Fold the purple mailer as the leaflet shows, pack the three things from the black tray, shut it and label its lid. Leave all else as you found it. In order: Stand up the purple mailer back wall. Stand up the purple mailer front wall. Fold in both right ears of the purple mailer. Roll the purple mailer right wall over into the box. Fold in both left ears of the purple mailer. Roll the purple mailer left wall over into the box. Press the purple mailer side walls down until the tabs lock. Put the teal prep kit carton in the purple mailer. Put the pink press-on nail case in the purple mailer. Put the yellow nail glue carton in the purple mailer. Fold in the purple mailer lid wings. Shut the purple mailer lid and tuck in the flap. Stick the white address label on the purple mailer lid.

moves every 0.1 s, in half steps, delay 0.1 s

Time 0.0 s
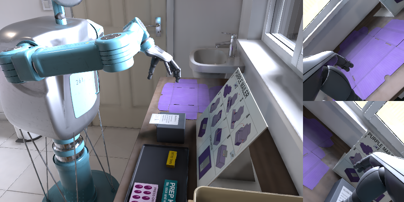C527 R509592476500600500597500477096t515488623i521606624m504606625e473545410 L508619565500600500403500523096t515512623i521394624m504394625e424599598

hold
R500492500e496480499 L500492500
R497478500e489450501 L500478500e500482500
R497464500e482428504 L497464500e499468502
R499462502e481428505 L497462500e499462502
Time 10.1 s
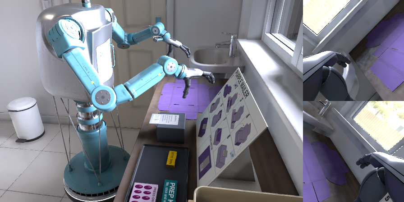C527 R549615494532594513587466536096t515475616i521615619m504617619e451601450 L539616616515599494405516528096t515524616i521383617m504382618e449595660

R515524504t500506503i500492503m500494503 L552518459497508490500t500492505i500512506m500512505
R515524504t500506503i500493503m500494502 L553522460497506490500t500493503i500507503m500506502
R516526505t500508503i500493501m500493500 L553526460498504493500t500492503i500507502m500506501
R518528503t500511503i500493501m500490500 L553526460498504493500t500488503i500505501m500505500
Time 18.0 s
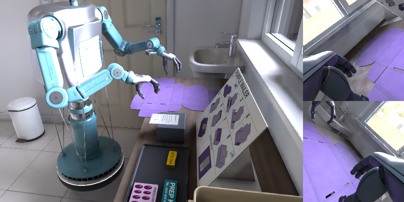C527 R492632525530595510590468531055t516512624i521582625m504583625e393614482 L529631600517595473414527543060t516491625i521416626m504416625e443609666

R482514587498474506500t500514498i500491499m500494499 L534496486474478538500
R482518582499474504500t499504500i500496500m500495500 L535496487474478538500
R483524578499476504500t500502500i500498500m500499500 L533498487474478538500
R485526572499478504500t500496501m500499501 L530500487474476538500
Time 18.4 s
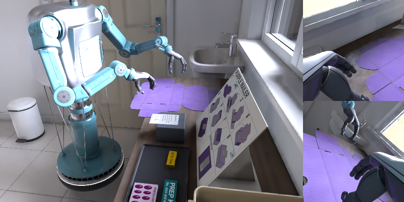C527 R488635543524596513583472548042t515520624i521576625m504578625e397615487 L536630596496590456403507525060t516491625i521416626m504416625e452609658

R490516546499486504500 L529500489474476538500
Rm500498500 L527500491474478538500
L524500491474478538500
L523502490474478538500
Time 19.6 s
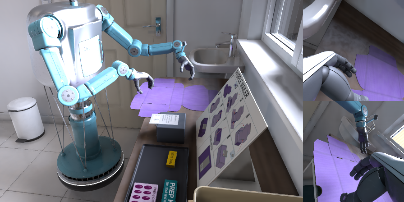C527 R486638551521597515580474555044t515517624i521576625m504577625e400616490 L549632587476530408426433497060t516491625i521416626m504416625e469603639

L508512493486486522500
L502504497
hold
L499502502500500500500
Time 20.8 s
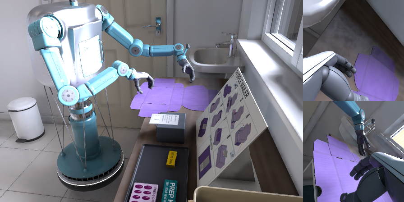C527 R486638551521597515580474555044t515517624i521576625m504577625e400616491 L550634586480519404436423498060t516491625i521416626m504416625e471601636

R502514501
R502526501
R500528500
R500524500
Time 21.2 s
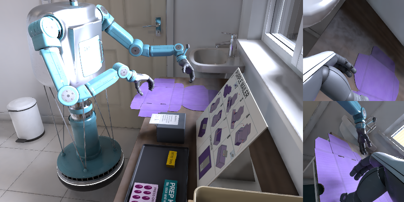C527 R487642551521597515580475555044t515517624i521576625m504577625e400616491 L550634586480519404436423498060t516491625i521416626m504416625e471601636

R500520500
R500514500
Rt500499500
R500504500t500499500
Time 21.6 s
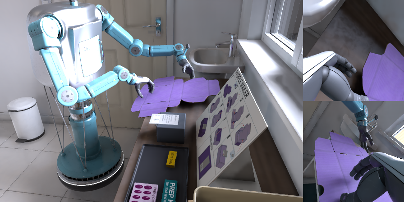C527 R487645551521597515580474555044t515518624i521576625m504577625e399617491 L550634586480519404436423498060t516491625i521416626m504416625e471601636

hold
hold
Rt500498500 L494502478
L488502456
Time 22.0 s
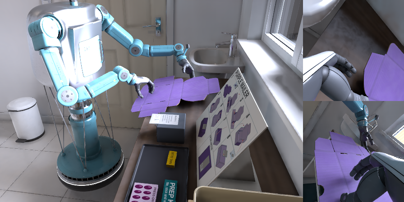C527 R487645551521597515580475555044t515518624i521576625m504577625e399617491 L550634585480519404436423498060t516491625i521416626m504416625e471601636

L487502445
L489500446
R500500500 L489500446
R500498500t500499500 L489500449
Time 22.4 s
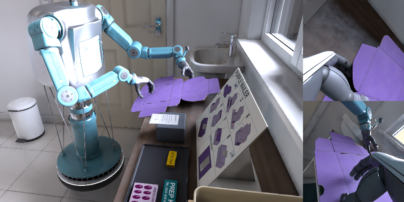C527 R487645551521597515580475555045t515517624i521576625m504577625e399617491 L548634574480519404436423498060t516491625i521416626m504416625e469603631

R498484499t500504500i500498500m500499500 L492502468
R498470499t501510499i500494499m500497499 L497500490
R504464501501500498500t501520496i500488498m500494498
R516468502t500500501i500499500m500499500 Li500500499
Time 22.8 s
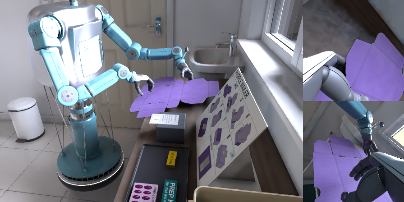C527 R487641551521597515580474554036t516523624i521572625m504575625e399616491 L546634569480519404436423498060t516491625i521416626m504416625e467605628

R546472512501500498500t499498501i500499501m500497501
R576478523501500498500t499497502i500499502m500495502
R591494529t500503501i500497501m500496501 Li500499500
R588508530501500498500t500504500i500495500m500495500
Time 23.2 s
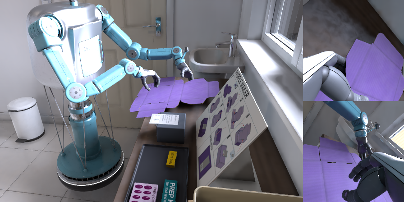C527 R498636555522596516580473554029t515525624i521569626m504570626e408614494 L546634569480519404436423498060t516491625i521416625m504416625e468605628

R561518522m500498499
R531522512t501510497i500492498m500495498
R512530504t500501500i500498500m500499500 Li501500500
R504532501t500506499i500496499m500498500
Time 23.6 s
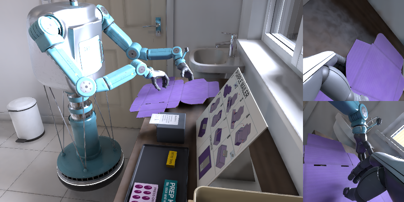C527 R509640558522596516579473554016t516532623i521562625m504566624e419610501 L546634569480519404436423498061t516491625i521415625m504416625e468605628

R500522500t501510497i500494498m500497499
Rt500496501i500502500m500499500
Rt499492502 Li500502501
Rt499488503
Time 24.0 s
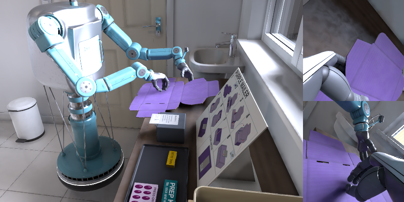C527 R510643559523596516579472554009t516538622i521560624m504564624e418611501 L546634569480519404436423498061t516491625i522414625m504416625e468604628

Rt499487503
Rt499487503
Rt499486503 L490498497501506496500i500502500e496504509
Rt498485503 L470494493500516490500
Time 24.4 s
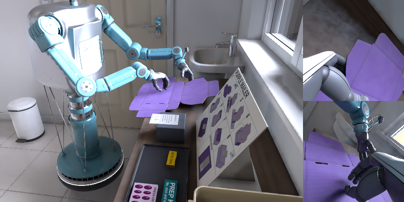C527 R510642559523596516579472554015t516534623i521564625m504564625e419611501 L546634569480519404436423498061t516491625i521415626m504416625e468604628

Rt498486502 L458492493501522483500t499501500i500499500
Rt498486502 L456490499499522474500t500495500i499503500m500502500
L456494504499520469500t500487499i499509500m500505500
Rt498486502 L462498506499518469500t501476497i499517499m500508499
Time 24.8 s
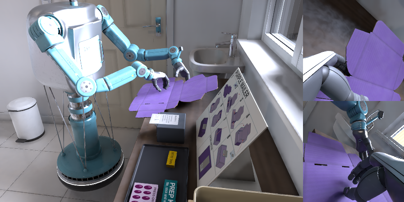C527 R510641559523596517579472554018t515531624i521564625m504564625e419611501 L537633568469523408426434508059t515489625i521413626m504417625e463608631

L469502504497518468500t501484498i500514499m500506499
L476504502498514466500t499509500i501502499m500497500
Rt498486503 L479506501497512465500i501501500m500496501
L480506500497512465500t499514501i501502500
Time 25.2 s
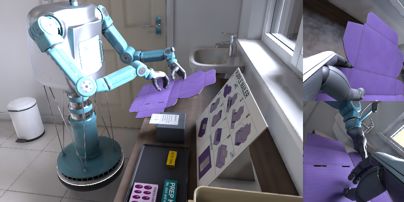C527 R510641559523596517579471554019t516530624i521564625m504564625e419611501 L531634569466530411413454518046t515479624i521415625m504421625e456612635

L483506499495512464500t500505500i501507500
L484506498495510464500i501509500
Rt498488501 L484508498497510465500i501510500
L482508497497510465500i501510500
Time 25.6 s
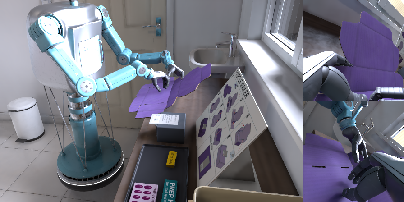C527 R510641559523596516579472554022t516527625i521564625m504564625e419611502 L528635570468537413406478525056t515487624i521414625m504419626e451615636

Rt498490501 L484508495495508464500t500496500i500504500m500501499
Rt497491501 L484508495495508464500t500492499i500505500m500503499e477508510
L484508495495508464500t501489499i500507500m500504499e482506514
Rt497493500 L485510496495506464500t500503500i500506500m500499500e483506509
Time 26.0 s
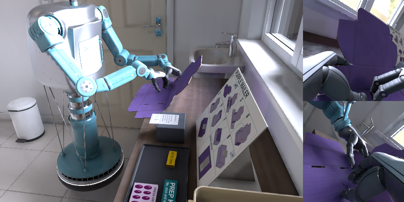C527 R510641559523596516579472554023t516526625i521564625m504564625e419611502 L525637570474542413405505531049t515482624i521415625m504421625e446617637

L489510494496504472500i501507501e488504503
Rt497494500 L494506495499504484500i501507501
Rt497495501 Li501507501
Rt497495501 L496502495500502500500i501507500
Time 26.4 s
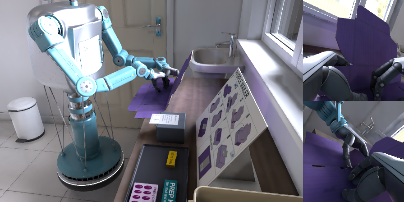C527 R510641559523596516579472554023t516526625i521564625m504564625e419611501 L524638570479544412408521532053t515486624i521417626m504420625e444618638

Rt497496501 L496502495i501507500
hold
Rt497497500 L487504490
L476504482i501506499
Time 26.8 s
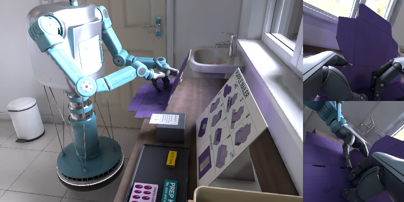C527 R510641559522596516579472554022t516527625i521564625m504564625e419611501 L524638570479543412408521532053t515487624i521419626m504419625e444618638

Rt496497500 L478504483
Rt496498501 Li501507499
hold
Rt496499500 L495502496500502503500
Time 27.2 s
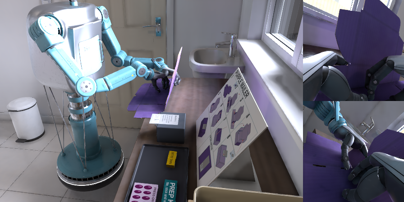C527 R510642559522596516579472554023t515526625i521564625m504564625e419611501 L521638568480544412408521532053t515487624i521419625m504419625e441619638

Rt496500500
hold
Rt496501500
L496504495498502499500i501507500
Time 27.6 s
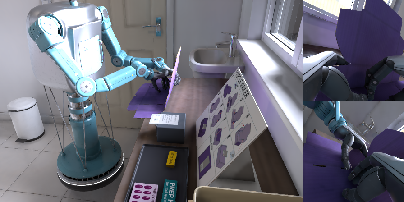C527 R509642559522596516579472554022t515527625i521564625m504564625e419611501 L521638568479544413407520532053t515487624i521419625m504419625e441619638

Rt496501500 L496504499499500489500e494502505
Rt496502500 L493504502499500479500e487502513
L493504502501500473500
L494506501499498472500e486504502
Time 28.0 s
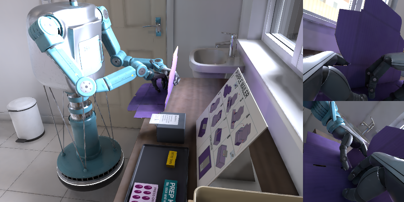C527 R509642559522596516579473554022t515528625i521564625m504564625e419611501 L520638568484545412410530531052t515487624i521419626m504419625e440619640

Rt496502499 L497510500499498479500
Rt496502499 L497514500500500490500e499500504
Rt496502499 L498518499e503498502
L498522499
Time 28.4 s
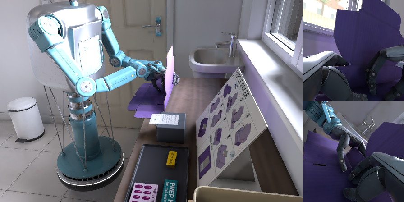C527 R509642559522596516580473554019t514530624i521564625m504564625e419611501 L520640569491546412414541530052t515487624i522421626m504419625e438620640

L498516499
Rt499499500 Li500503499
Rt500498501 Li500502499
Rt501498501 Lt496502501
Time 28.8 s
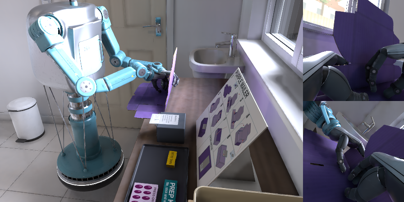C527 R510643559522596516579472554018t513531624i521564625m504564625e418611501 L520642569491546412414541530050t518485624i522422625m504419625e438619640

Rt501497501 L498508499501500498500i500502500
Rt501497501 Lt495503501
R504508501t502496501 L504508501t494504500
R510508503 L509508504t493504500i499502500
R514508505500498500500t502496501 L514508505t492504500i499501500
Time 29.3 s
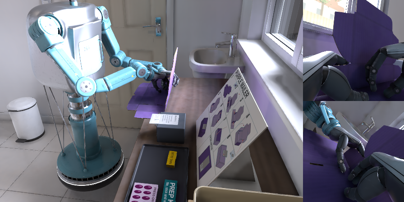C527 R510642559523596516579472554019t513530624i521564625m504564625e419610502 L520642569491546412414542531050t518485625i522421625m504419625e439619640

R514510508 L516508509
R514510508t501499500 L517508511501498498500t490503499
R512512507t501500500 L516508509t489502499i501499500
R508512503t500501500 Lt488502498
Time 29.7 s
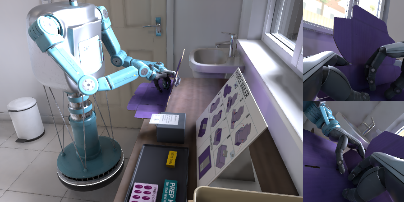C527 R513642560522596516579472555023t515527625i521564625m504564625e421609503 L523642570491546412414541530051t520487625i520422625m504419625e441619639

Rt500502500 L506508505t487502499
Lt487502499i501499501
Rt500502500 Lt486502499i501499500
Rt499502500 Lt486502499
L499506502501498498500t485502499i501499500
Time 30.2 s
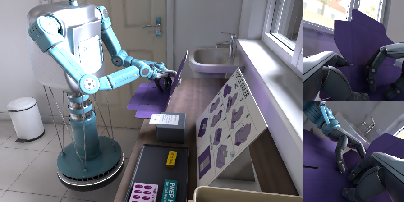C527 R514642560522596516579472555021t516528625i521564625m504564625e422609504 L524641570491546412414541530052t518487624i521421625m504419625e442619639

R499514502 L487498497501496498500
R497516500t499501500 L478492496t485503498
L479494494502498497500
L485502493502498497500t493507499i501499500
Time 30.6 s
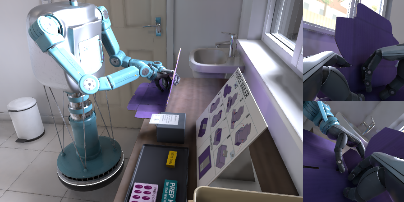C527 R513642561523596516579472555019t515530624i521564625m504564625e422609504 L521640570493546411413541528048t509483623i521420626m504419625e438619640

Rt500499500 L488514493501500498500t496508500
L489520491t498510501
L490520493t500512501
Rt500498501m500500501 Lt500514501i501502500
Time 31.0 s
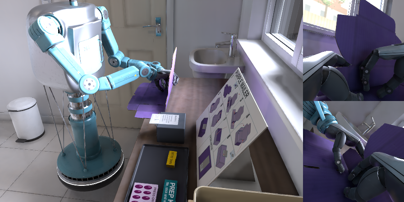C527 R513643561523596516579472555018t515531624i521564625m504564625e422609504 L520640570495546411413542527047t510480623i521417625m504419625e436620640

Rt500497501 Lt500515501
Lt499516501i500504500
R497504500t501496501 Lt498516500
R494484501 Li500504500
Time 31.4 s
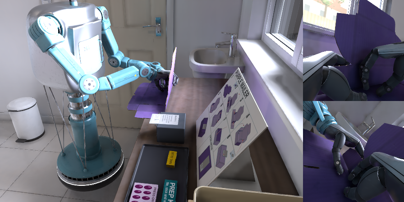C527 R513643561523596516579472555018t515531624i521564625m504565626e422609504 L520641570495546411413542527051t515485625i521418625m504419625e435620640

R483468502502498497500t501493501i500503501m500503500 Lt495514499i500504500
R462470506507496490500t500497500 Lt494510500i500502500
R437486513512494484500t500497499i500504500m500504499 Lt496501500
R410492522515492481500t500494500i500508500m500507500 Lt496498500i500499500
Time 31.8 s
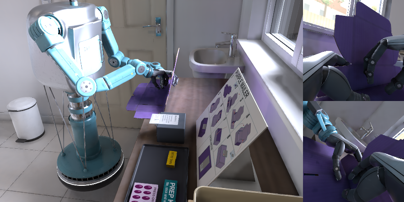C527 R508637562526594520576467555026t515525625i521566626m504567626e419611501 L519641569494546411413542527055t519489625i521420625m504419625e435620640

R389492526515490481500t500498500i500503500m500502500
R378492528516490482500t500494500i500506500m500506500
R382498526515490484500t500498500i500502500m500503500
R396512521510494487500t500492500i500508500m500508500 L500508497
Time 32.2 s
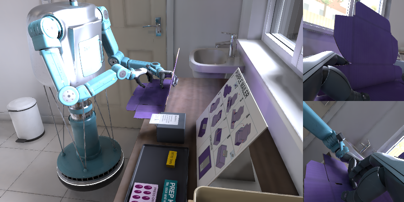C527 R485635568538587532567451556037t515521625i521573626m504573625e397618497 L519642570494546411413542528053t520487625i521418625m504419625e435620640

R421532515506496492500t500494500
R460552510
R499556504
R529534502
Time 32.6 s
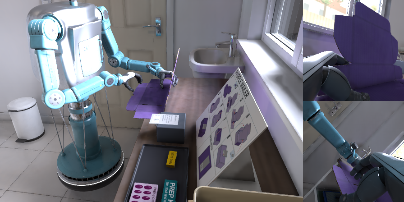C527 R471643571541584536563445555050t515515625i521579626m504579626e381620495 L519642569494546411413542528053t520487625i521418625m504419625e435620640

R536510500
R524500498
hold
Rt497504500
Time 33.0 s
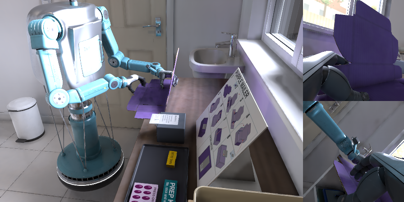C527 R476645571541584536563445555053t518511625i521579626m504579626e386620495 L519642569494546411413542528051t519485625i521417625m504419625e435620640

hold
R506492499t496506500
R506472502499498502500
R511454506498498503500t495507499
R517448511498500503500
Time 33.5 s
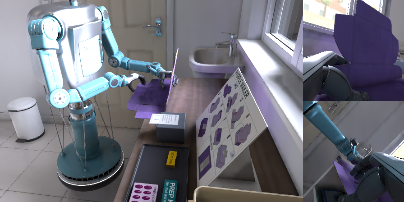C527 R477642571540585536563447556053t516511625i521579626m504579626e386620495 L519642569494546411413542527051t519484625i521417625m504419625e435620640

R526450512496504505500t496508499 Lt496504500
R537454508495504504500
R544458501495504504500t497509500
R552468495494506505500t496510500
